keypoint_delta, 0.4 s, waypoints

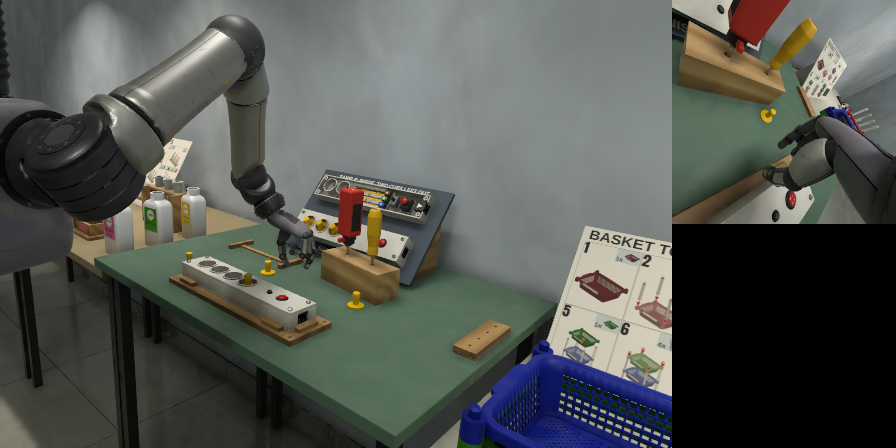R -63 339 948, 1 100 -1, 98 -1 -18, 18, tips 12 18 104, 13 60 105, 6 37 61, -8 34 55. Base. Camera 433, 1 26 97, 100 -5 0

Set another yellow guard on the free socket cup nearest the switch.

R624522508498499508494500494t500500500i499500500m500500501r500500499
